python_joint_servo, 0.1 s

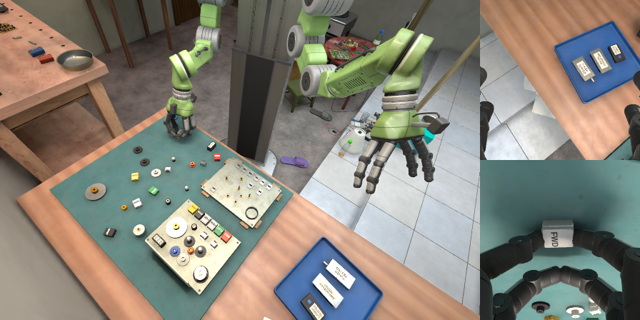R joints -10 -53 64 96 30 -108 -41, 392 -163 870, 32 -3 -95, 7 100 -1, 19, tips 18 -19 145, 18 17 144, -18 5 140, -18 -5 140. L joints 31 -16 80 76 41 -124 135, 508 468 1121, 53 36 -77, 56 -83 0, 126, tips 18 74 147, 18 -74 147, -18 -74 147, -18 74 147. Torso joints 723. Base. Camera 886 220 1518, -58 -16 -80, -35 93 8
right.servo_j([-0.182, -0.927, 1.120, 1.682, 0.518, -1.893, -0.723])
right.gripper.move(0.019)
right.move_thumb(0.018, -0.019, 0.145)
right.move_index(0.018, 0.017, 0.144)
right.move_middle(-0.018, 0.005, 0.140)
right.move_ring(-0.018, -0.005, 0.140)
left.servo_j([0.548, -0.284, 1.390, 1.330, 0.719, -2.160, 2.357])
left.gripper.move(0.126)
left.move_thumb(0.018, 0.074, 0.147)
left.move_index(0.018, -0.074, 0.147)
left.move_middle(-0.018, -0.074, 0.147)
left.move_ring(-0.018, 0.074, 0.147)
torso.move(0.723)
base.move(0.000, 0.000, 0.000)

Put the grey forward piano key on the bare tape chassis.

right.servo_j([-0.267, -0.928, 1.179, 1.649, 0.487, -1.956, -0.502])
right.gripper.move(0.004)
right.move_thumb(0.019, 0.007, 0.134)
right.move_index(0.018, -0.016, 0.128)
right.move_middle(-0.018, -0.015, 0.130)
right.move_ring(-0.018, 0.014, 0.130)
left.servo_j([0.548, -0.284, 1.390, 1.330, 0.719, -2.160, 2.358])
base.move(0.000, 0.000, 0.001)
